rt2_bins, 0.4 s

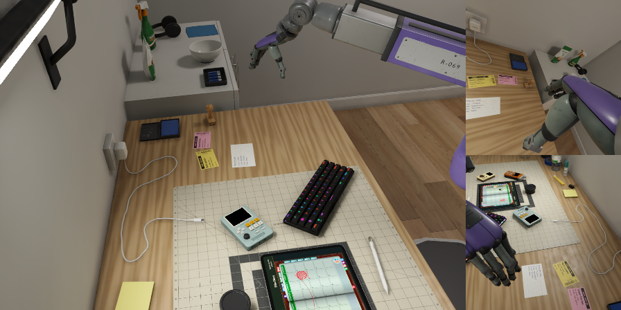R 724 171 262, 0 0 -100, 100 0 0, 93, tips 15 -10 122, 21 103 119, 4 105 123, -13 105 119, -28 101 98. Camera 56 1143 821, 52 -61 -60, -78 -62 -5

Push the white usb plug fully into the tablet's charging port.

0 128 128 128 128 128 128 23 128 128 128 125 128 128 128 97 123 128 99 129 129 113 134
